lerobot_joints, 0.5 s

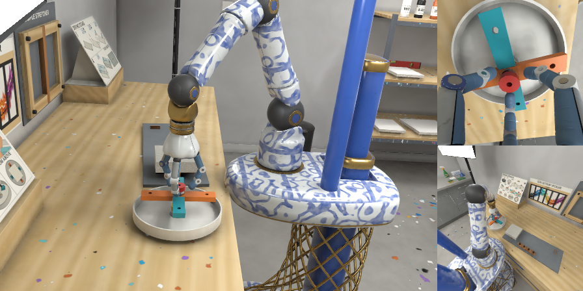R joints -23 18 19 115 -7 48 -92, 368 255 959, 0 0 -100, -74 67 0, 47, tips 0 -31 147, 27 16 146, -27 16 146. Torso joints 530. Base. Camera 357 1231 1475, -8 -92 -38, -100 5 8
{"j1.pos": -23.4, "j2.pos": 18.3, "j3.pos": 18.8, "j4.pos": 114.6, "j5.pos": -7.5, "j6.pos": 48.5, "j7.pos": -91.7, "grip.pos": 33, "thumb_x.pos": 0.0, "thumb_y.pos": -31.3, "thumb_z.pos": 146.6, "index_x.pos": 27.4, "index_y.pos": 15.6, "index_z.pos": 146.2, "middle_x.pos": -27.3, "middle_y.pos": 15.6, "middle_z.pos": 146.5, "t1.pos": 530.0, "forward.pos": 0.0, "left.pos": 0.0, "turn_left.pos": 0.0}

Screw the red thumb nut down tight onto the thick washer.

{"j1.pos": -13.2, "j2.pos": 19.6, "j3.pos": 30.7, "j4.pos": 114.7, "j5.pos": -12.5, "j6.pos": 49.0, "j7.pos": -144.1, "grip.pos": 27, "thumb_x.pos": 0.0, "thumb_y.pos": -30.0, "thumb_z.pos": 146.6, "index_x.pos": 26.1, "index_y.pos": 15.5, "index_z.pos": 146.2, "middle_x.pos": -25.1, "middle_y.pos": 14.5, "middle_z.pos": 146.4, "t1.pos": 530.0, "forward.pos": 0.0, "left.pos": 0.1, "turn_left.pos": 0.0}
